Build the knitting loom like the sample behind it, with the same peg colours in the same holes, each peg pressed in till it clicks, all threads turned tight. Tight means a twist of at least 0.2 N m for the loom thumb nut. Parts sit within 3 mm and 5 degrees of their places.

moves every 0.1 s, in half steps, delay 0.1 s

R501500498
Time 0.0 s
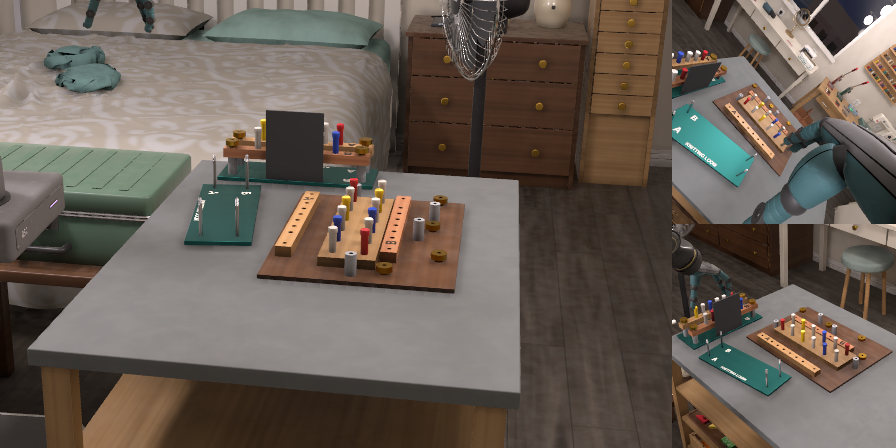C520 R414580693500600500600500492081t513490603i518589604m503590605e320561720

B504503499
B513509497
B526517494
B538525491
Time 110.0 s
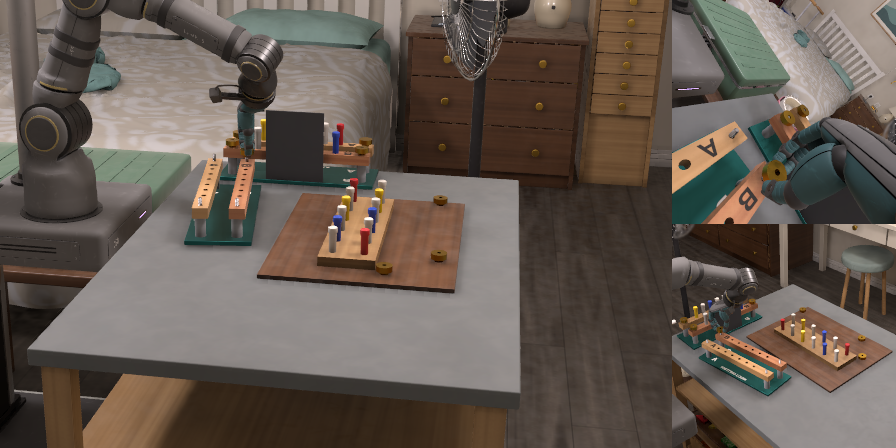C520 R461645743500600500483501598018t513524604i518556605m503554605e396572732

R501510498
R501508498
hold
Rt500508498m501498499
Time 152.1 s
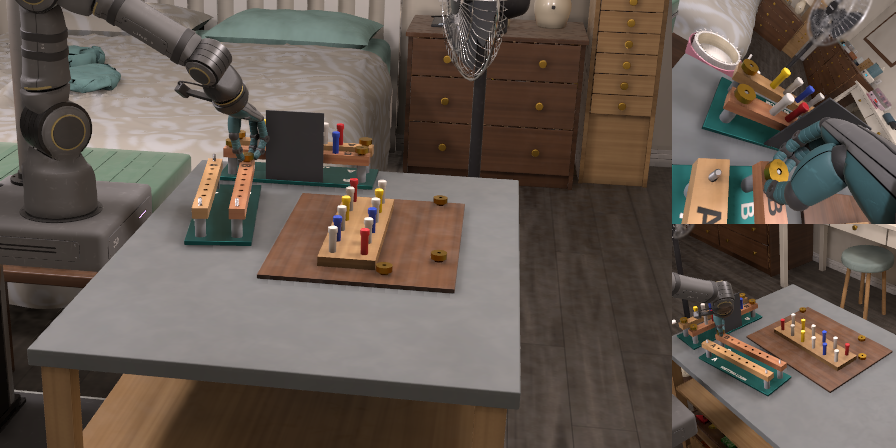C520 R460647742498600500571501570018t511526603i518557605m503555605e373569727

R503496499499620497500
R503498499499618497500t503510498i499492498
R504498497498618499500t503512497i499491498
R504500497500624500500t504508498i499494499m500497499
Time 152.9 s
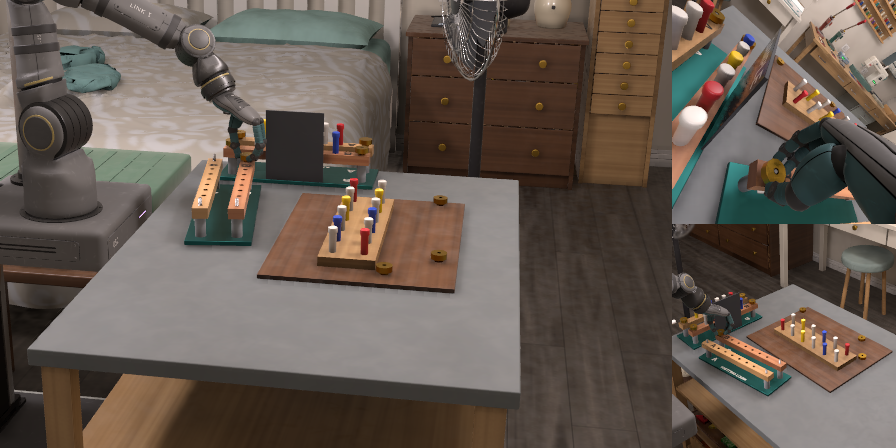C520 R460647742499600501580502440018t510524604i518556605m503553604e366570746

R506496501499646497500t508514496i499491497m501498499
R506496501499646497500
R507498499498642499500t512514496
R503500499497614501500
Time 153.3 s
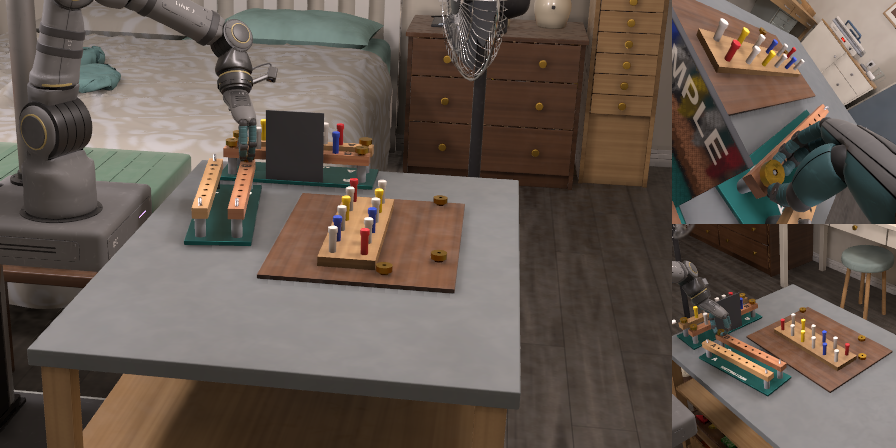C520 R461647742500600502511502401016t507525603i518555605m504552604e389570736

R503500499497580501500t511513496
R501500498499554502500
R502500496501540503500
R502500496502536501500t508513496i500494498m500498500
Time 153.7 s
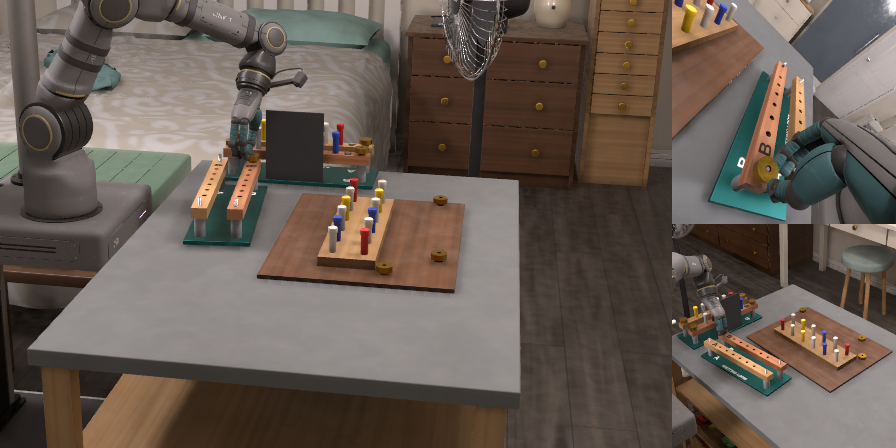C520 R461647742501600500458500409011t511528603i517552604m504550603e404575731

R502500496502534501500t503512496i500495499
R502500496502524501500
Rt503512496i500495499m500498500
hold
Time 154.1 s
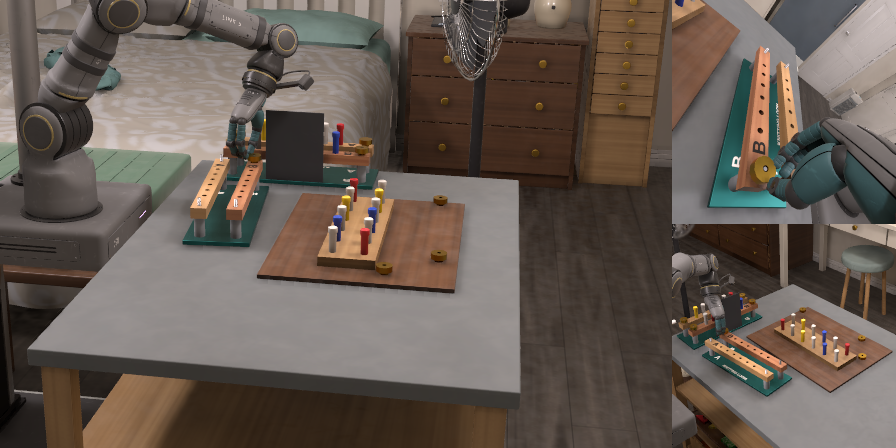C520 R461647742501600500442500419007t510529603i517549603m504549603e407577730

Rt505510497i500496499
Rt504506499i500498500m499500501
Rt504503500i500500501m499501501
R501502498t504501501i500501501
R499500502m500501501
R498498504t504501500
R498492504t504499500i500502500m500504501
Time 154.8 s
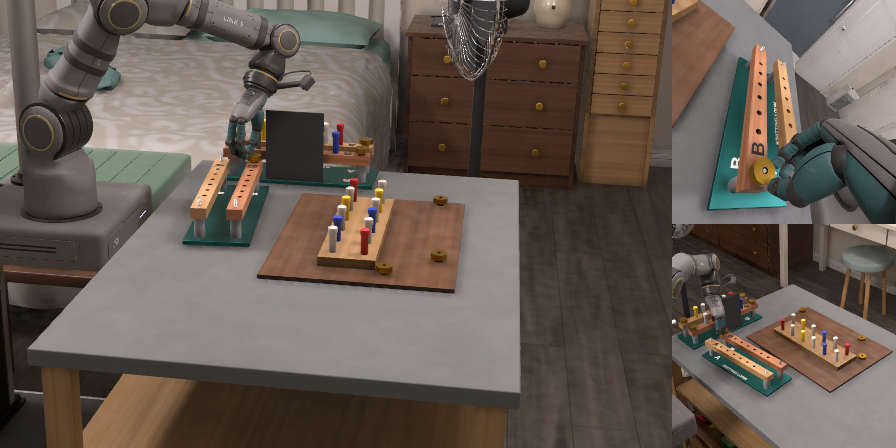C520 R461646742501600500440500420007t509529604i518550605m503548604e408577730

R499484502
R499478502
R500478500t502497501i500502501m500502500
hold
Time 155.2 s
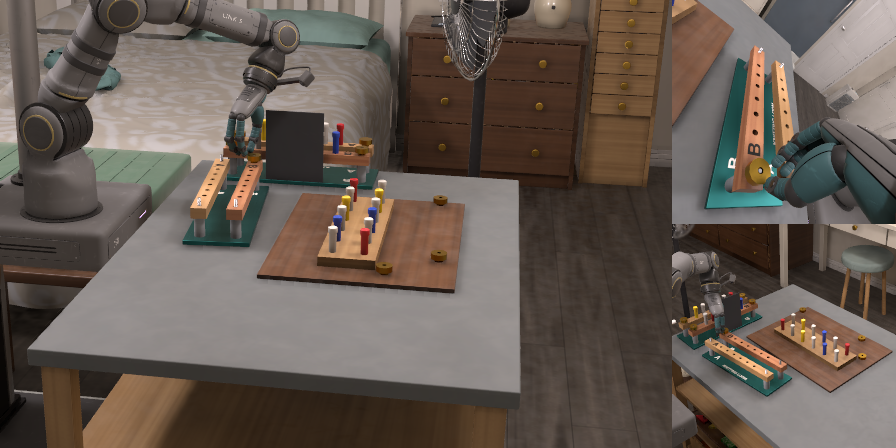C520 R461644743500600500440501420011t512528604i518551605m503552605e407577730

R500494500t500498501
R500498500500502500500
hold
hold
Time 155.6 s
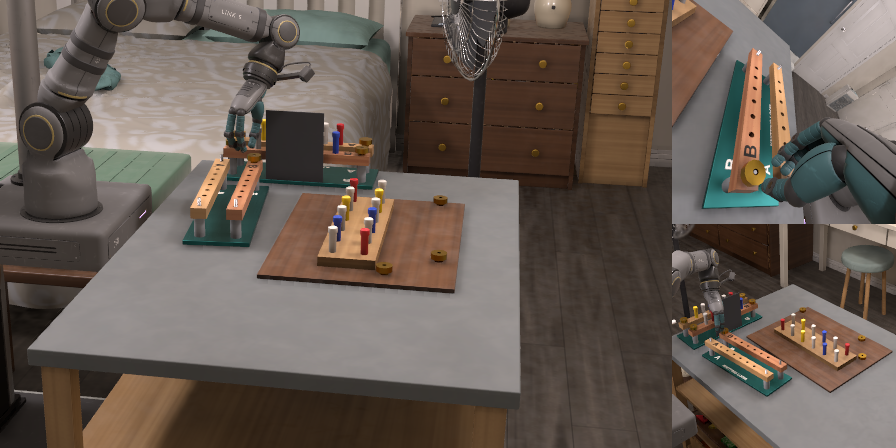C520 R461642743500600501440501420015t513526605i518553606m503553605e406577731

hold
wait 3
Rt500495500i500505500m500505500
Rt500492500i500508500m500508500
hold
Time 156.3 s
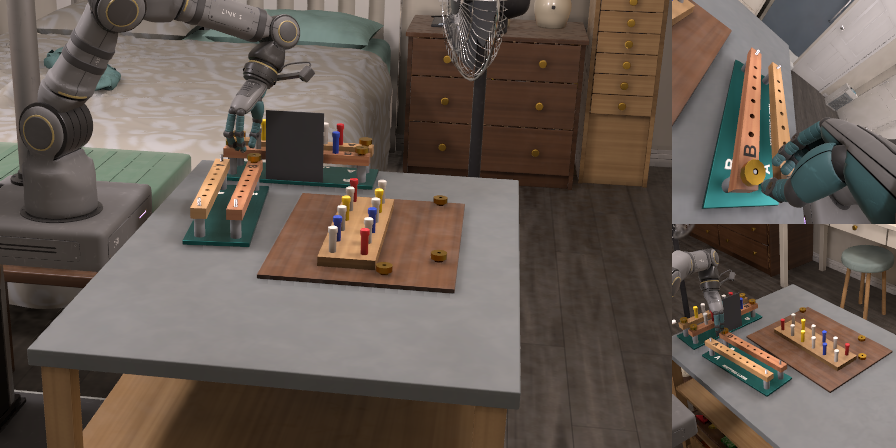C520 R461642743500600500440501420019t513524605i518555606m503555605e406577731

hold
hold
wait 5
R501500498500490500500
R503500499500480500500
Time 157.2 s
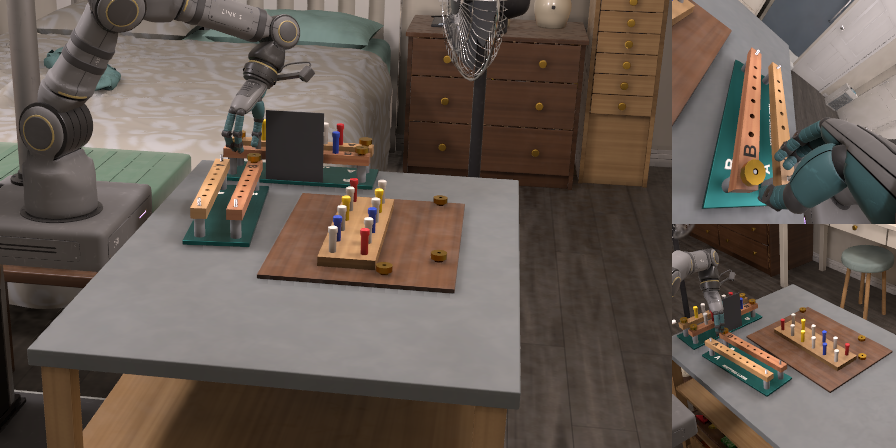C520 R461642743500600500440501420030t513518605i518561606m503561605e406577731

R503500499500472500500
R503500499500468500500
R504498497500462500500
R504498497500458500500
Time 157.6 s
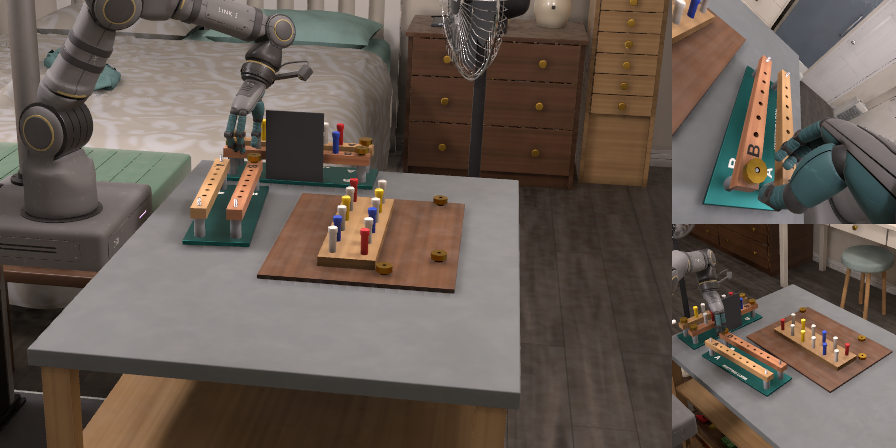C520 R461643743500600500450501413030t513518605i518561606m503561605e405576731

R504498497500454500500
R504500497500452500500
R504500497500452500500
R504500497500452500500
